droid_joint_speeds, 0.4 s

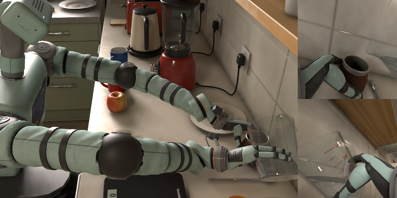R joints 107 51 -116 85 26 -97 -170, 753 -255 128, 94 -7 -32, 23 -55 80, 81, tips 12 -20 99, 17 90 103, 3 89 105. L joints 94 13 -70 39 50 -27 120, 768 -109 46, 31 -81 -50, -93 -36 0, 77, tips 12 6 104, 17 -85 105, 3 -81 105. Torso joints 180. Camera 398 -844 684, 6 85 -52, 100 -7 0

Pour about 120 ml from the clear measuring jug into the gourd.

[0.14, -0.02, -0.20, 0.01, -0.01, 0.00, -0.07, 0.00, 0.000, 0.000, 0.000, 0.000, 0.000, 0.000, 0.000, 0.000, 0.000, 0.00, 0.01, 0.00, 0.02, 0.00, -0.01, 0.01, 0.24, 0.000, 0.000, 0.000, 0.000, 0.000, 0.000, 0.000, 0.000, 0.000, -0.003]
